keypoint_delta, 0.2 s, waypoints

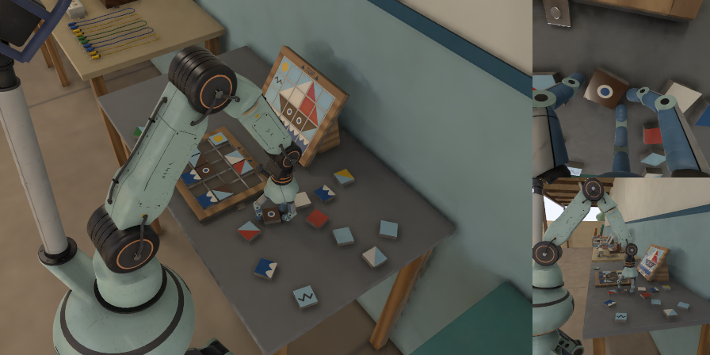R 49 1056 820, 1 100 0, 98 -1 21, 50, tips 0 -64 146, 15 9 146, -15 9 147. Base. Camera 1074, 1 74 67, 100 -1 0

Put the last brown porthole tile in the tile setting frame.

R500500500504501501496501499t500506500i498499500m502499500 B500500500
